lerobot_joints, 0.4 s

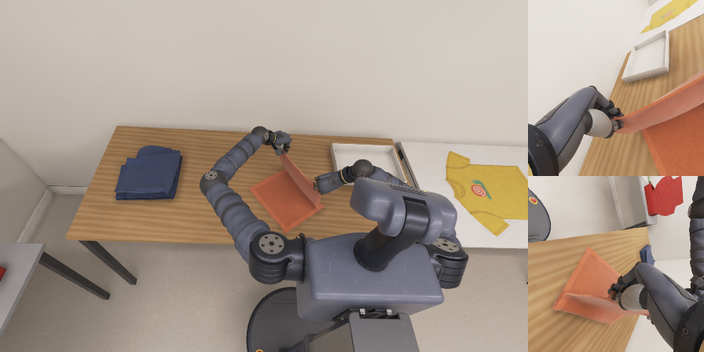R joints 55 34 -62 112 73 -69 -57, 471 -22 202, 44 7 -90, -40 91 -12, 0, tips 13 48 123, 23 53 126, 3 46 123, -13 47 121, -28 49 109. L joints 73 36 -79 70 101 -41 -33, 681 130 204, 13 -17 -98, -57 79 -21, 0, tips 14 -38 125, 21 -52 126, 2 -49 125, -12 -47 121, -28 -49 109. Torso joints 775. Base. Camera -177 284 1152, 60 -5 -80, 1 -100 7
{"right_j1.pos": 54.6, "right_j2.pos": 34.2, "right_j3.pos": -61.8, "right_j4.pos": 112.3, "right_j5.pos": 73.0, "right_j6.pos": -68.7, "right_j7.pos": -56.6, "right_grip.pos": 0, "right_thumb_x.pos": 13.2, "right_thumb_y.pos": 47.8, "right_thumb_z.pos": 122.8, "right_index_x.pos": 22.6, "right_index_y.pos": 52.7, "right_index_z.pos": 126.4, "right_middle_x.pos": 2.8, "right_middle_y.pos": 45.8, "right_middle_z.pos": 123.2, "right_ring_x.pos": -12.8, "right_ring_y.pos": 46.8, "right_ring_z.pos": 121.2, "right_little_x.pos": -28.0, "right_little_y.pos": 48.5, "right_little_z.pos": 108.7, "left_j1.pos": 73.4, "left_j2.pos": 36.2, "left_j3.pos": -79.4, "left_j4.pos": 69.7, "left_j5.pos": 101.3, "left_j6.pos": -41.3, "left_j7.pos": -33.2, "left_grip.pos": 0, "left_thumb_x.pos": 13.7, "left_thumb_y.pos": -37.9, "left_thumb_z.pos": 124.6, "left_index_x.pos": 21.4, "left_index_y.pos": -52.0, "left_index_z.pos": 126.2, "left_middle_x.pos": 1.7, "left_middle_y.pos": -49.5, "left_middle_z.pos": 124.9, "left_ring_x.pos": -12.3, "left_ring_y.pos": -47.1, "left_ring_z.pos": 121.2, "left_little_x.pos": -27.9, "left_little_y.pos": -49.1, "left_little_z.pos": 109.4, "t1.pos": 775.0, "forward.pos": 0.0, "left.pos": 0.0, "turn_left.pos": 0.0}

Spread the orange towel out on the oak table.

{"right_j1.pos": 55.7, "right_j2.pos": 27.6, "right_j3.pos": -68.1, "right_j4.pos": 114.0, "right_j5.pos": 62.5, "right_j6.pos": -73.2, "right_j7.pos": -48.7, "right_grip.pos": 0, "right_thumb_x.pos": 20.3, "right_thumb_y.pos": 80.5, "right_thumb_z.pos": 102.8, "right_index_x.pos": 18.1, "right_index_y.pos": 27.0, "right_index_z.pos": 114.0, "right_middle_x.pos": 4.7, "right_middle_y.pos": 39.4, "right_middle_z.pos": 119.0, "right_ring_x.pos": -12.7, "right_ring_y.pos": 46.7, "right_ring_z.pos": 121.1, "right_little_x.pos": -27.9, "right_little_y.pos": 48.5, "right_little_z.pos": 108.7, "left_j1.pos": 64.8, "left_j2.pos": 43.7, "left_j3.pos": -73.5, "left_j4.pos": 75.6, "left_j5.pos": 106.9, "left_j6.pos": -36.2, "left_j7.pos": -42.7, "left_grip.pos": 0, "left_thumb_x.pos": 20.2, "left_thumb_y.pos": -78.1, "left_thumb_z.pos": 102.5, "left_index_x.pos": 18.5, "left_index_y.pos": -26.5, "left_index_z.pos": 114.1, "left_middle_x.pos": 4.6, "left_middle_y.pos": -39.2, "left_middle_z.pos": 119.0, "left_ring_x.pos": -12.3, "left_ring_y.pos": -47.0, "left_ring_z.pos": 121.1, "left_little_x.pos": -27.9, "left_little_y.pos": -49.1, "left_little_z.pos": 109.4, "t1.pos": 775.0, "forward.pos": 0.0, "left.pos": 0.0, "turn_left.pos": 0.0}
